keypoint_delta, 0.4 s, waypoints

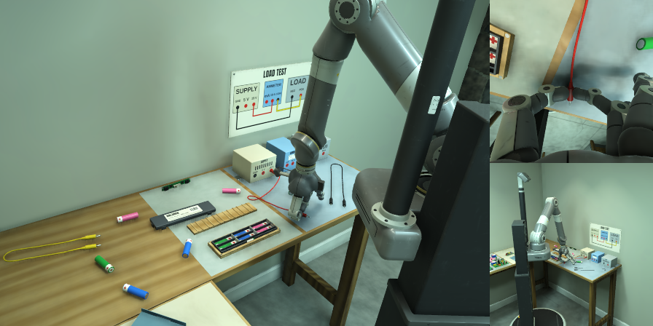R 230 735 1050, 5 99 9, 49 -11 86, 5, tips 0 -16 158, 30 114 166, 0 12 160, -30 113 166. Base. Camera 753, 3 47 88, 100 -6 0

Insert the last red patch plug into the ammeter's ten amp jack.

R501480500502499504497499496t500504497i500486509m500493496r500487508 B500500500
